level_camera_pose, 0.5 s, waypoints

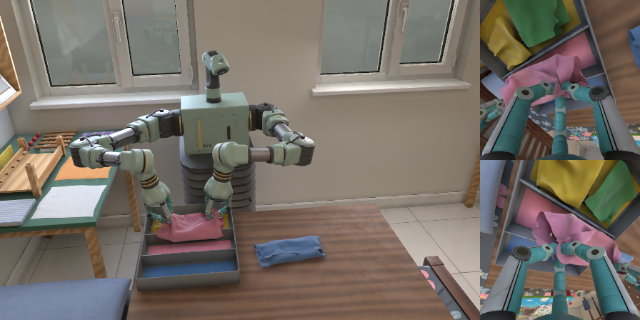R -264 824 1132, 25 97 3, 96 -25 9, 3, tips 0 -11 144, 8 4 142, -8 4 143. L -109 818 1147, -25 97 -3, 96 25 9, 3, tips 0 11 144, 7 -4 143, -8 -4 143. Base. Camera 973, -1 47 88, 100 2 0
R434706533525597503596475509003t500500500i500500500m500500500 L473705537475597497596525509003t500500500i500500500m500500500 B500500500

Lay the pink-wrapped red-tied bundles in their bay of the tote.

R434720531525597503596475509009t500518489i479489484m522488483 L472719536475597497596525509000t500493496i492504496m508504496
